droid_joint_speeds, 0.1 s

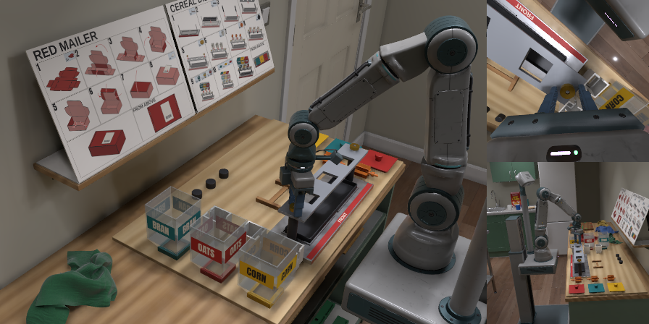R joints -8 3 17 133 -2 44 162, 360 134 158, 0 0 -100, -69 72 0, 41. Torso joints 481. Base. Camera -115 1111 967, 46 -71 -54, -82 -57 4

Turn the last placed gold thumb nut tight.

[0.05, 0.00, 0.05, 0.00, -0.01, -0.01, -1.11, 0.63, 0.000, 0.000, 0.000, 0.00]
